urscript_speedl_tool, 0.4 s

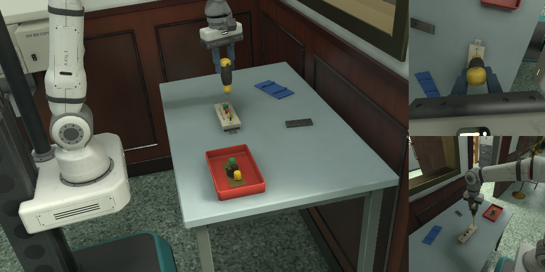R 6 446 1119, 1 100 0, -92 0 -40, 31. Base. Camera 1414, -6 51 86, 99 12 0

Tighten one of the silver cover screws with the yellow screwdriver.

speedl(in_tool([-0.001, 0.000, 0.015, 0.00, -0.01, -0.12]), a=5)
rq_move(205)
set_base([0.000, 0.000, 0.000])
